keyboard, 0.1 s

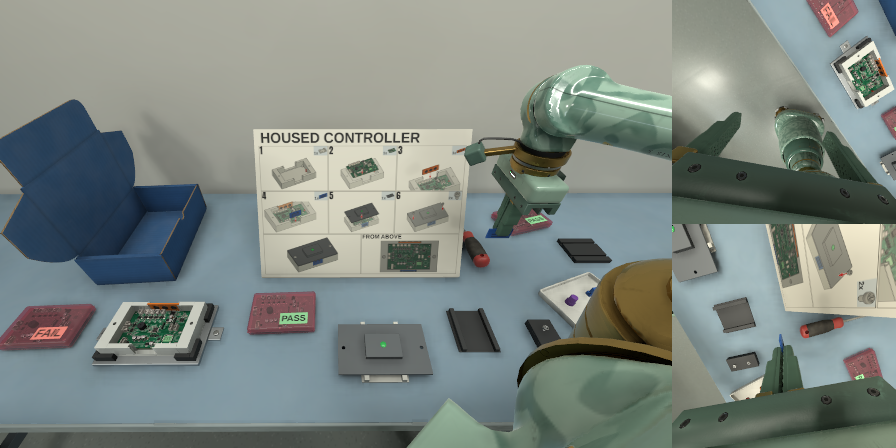R 290 337 373, 2 100 1, 0 -1 100, 2. L -416 253 46, 0 100 0, 78 0 63, 110. Base. Head -39 41. Camera 495, 0 66 75, 100 0 0

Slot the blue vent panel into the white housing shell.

R> a27 r3 s7 x2
